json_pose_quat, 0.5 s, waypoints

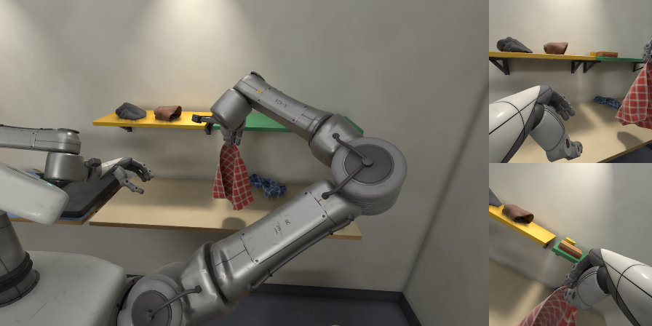R 571 -280 338, 38 8 -92, 92 -9 38, 0, tips 18 44 133, 25 58 135, 7 61 135, -11 55 132. L 523 4 201, 17 -64 -75, -97 2 -24, 50, tips 13 -18 134, 25 -84 135, 7 -83 135, -11 -84 132. Base. Camera -193 -364 622, 91 4 -42, 5 -100 2
{"right": {"position": [0.571, -0.280, 0.338], "rotation": [0.103, 0.719, 0.665, 0.171], "gripper": 0.000, "thumb": [0.018, 0.044, 0.133], "index": [0.025, 0.058, 0.135], "middle": [0.007, 0.061, 0.135], "ring": [-0.011, 0.055, 0.132]}, "left": {"position": [0.523, 0.004, 0.201], "rotation": [0.160, 0.624, -0.696, 0.318], "gripper": 0.050, "thumb": [0.013, -0.018, 0.134], "index": [0.025, -0.084, 0.135], "middle": [0.007, -0.083, 0.135], "ring": [-0.011, -0.084, 0.132]}, "base": [0.000, 0.000, 0.000]}

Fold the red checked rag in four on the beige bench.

{"right": {"position": [0.559, -0.229, 0.372], "rotation": [0.076, 0.685, 0.698, 0.194], "thumb": [0.019, 0.056, 0.129], "index": [0.023, 0.051, 0.132], "middle": [0.006, 0.057, 0.133], "ring": [-0.011, 0.054, 0.132]}, "left": {"gripper": 0.049, "thumb": [0.012, -0.018, 0.134], "index": [0.025, -0.084, 0.136]}}
